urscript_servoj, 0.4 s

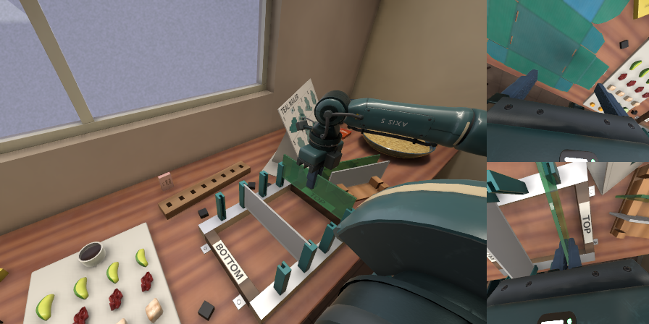R joints 67 98 -67 120 -87 88 22, 314 -444 123, 0 0 -100, 0 -100 0, 4. L joints 108 88 -89 115 -81 107 -134, 340 418 216, 0 0 -100, 30 -95 0, 110. Torso joints 397. Base. Camera 99 -52 490, 65 -48 -59, -60 -80 0
servoj([1.1616, 1.7136, -1.1706, 2.0868, -1.5196, 1.5413, 0.3883]) # right
rq_move(245) # right
servoj([1.8902, 1.5320, -1.5527, 2.0094, -1.4120, 1.8695, -2.3338]) # left
rq_move(0) # left
set_torso([0.397])
set_base([0.000, 0.000, 0.0000])

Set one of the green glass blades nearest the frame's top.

servoj([1.0952, 1.7093, -1.2355, 2.0841, -1.5782, 1.4230, 0.3903]) # right
rq_move(254) # right
set_base([0.000, 0.000, 0.0001])
